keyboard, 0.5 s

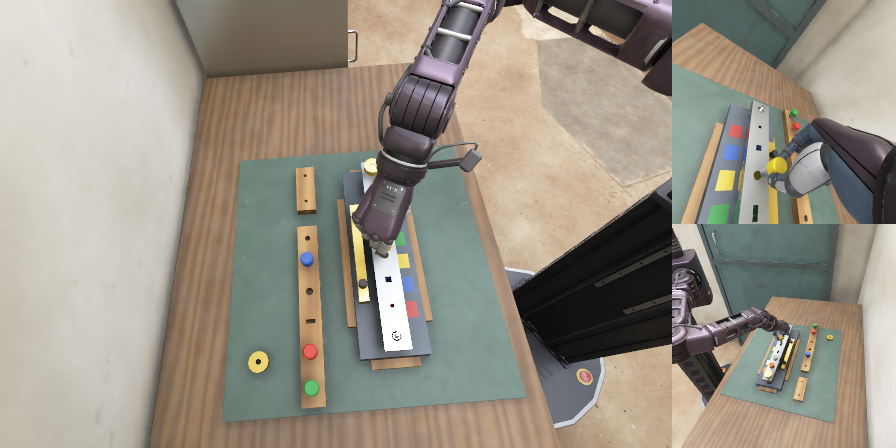R 58 482 218, 0 100 0, -45 0 -89, 9, tips 13 24 104, 13 53 105, 6 38 52, -8 35 48, -18 35 44. Base. Camera 599, -3 89 46, 100 3 0

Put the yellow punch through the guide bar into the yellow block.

> d3 f2 w1 x9
